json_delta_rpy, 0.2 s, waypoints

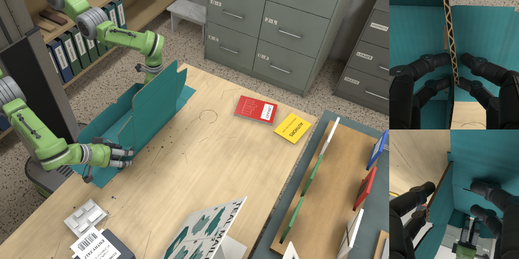R 590 -137 36, 25 70 -67, -95 4 -31, 44, tips 19 -31 147, 18 29 145, -18 31 146, -18 -33 146. L 535 143 25, 4 0 -100, 4 100 0, 11, tips 18 15 144, 18 -12 143, -18 -11 143, -18 11 143. Base. Camera 1109 -557 934, -32 55 -77, 85 52 1

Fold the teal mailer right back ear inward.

{"right": {"position": {"x": -0.6, "y": 0.4, "z": -5.6}, "rotation": {"roll": -0.1, "pitch": 0.1, "yaw": 0.2}, "grip": 0.38, "thumb": {"thumb_x": 0.0, "thumb_y": -0.3, "thumb_z": 0.0}, "index": {"index_x": 0.0, "index_y": 4.0, "index_z": 2.0}, "middle": {"middle_x": 0.0, "middle_y": 0.5, "middle_z": 0.4}, "ring": {"ring_x": 0.0, "ring_y": 4.0, "ring_z": 0.0}}, "left": {"position": {"x": -0.3, "y": 0.3, "z": 18.3}, "rotation": {"roll": 0.1, "pitch": -0.1, "yaw": -0.1}, "grip": 0.00, "thumb": {"thumb_x": 0.0, "thumb_y": -18.0, "thumb_z": -7.0}, "index": {"index_x": 0.0, "index_y": 24.0, "index_z": -12.7}, "middle": {"middle_x": 0.0, "middle_y": 23.8, "middle_z": -12.9}, "ring": {"ring_x": 0.0, "ring_y": -23.8, "ring_z": -12.9}}}
